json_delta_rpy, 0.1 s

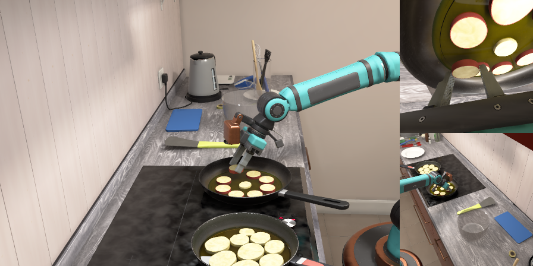R 740 -106 47, 56 -7 -83, 12 99 0, 46. Camera 1311 1169 717, -31 -88 -37, -93 35 -5

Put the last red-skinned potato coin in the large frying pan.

{"arm": {"grip": 0.40}}
